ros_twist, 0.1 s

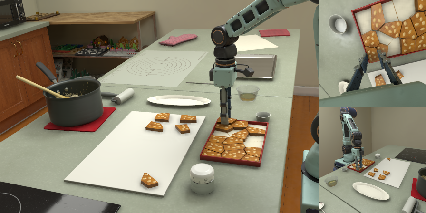R 355 -169 42, 0 0 -100, -1 100 0, 36. Base. Camera 130 945 574, 36 -85 -39, -93 -36 -8

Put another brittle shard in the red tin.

twist: {linear: {x: 0.000, y: 0.000, z: 0.000}, angular: {x: 0.00, y: 0.00, z: 0.00}}
gripper: {position: 0.050}
cmd_vel: {linear: {x: 0.000, y: 0.000}, angular: {z: 0.00}}
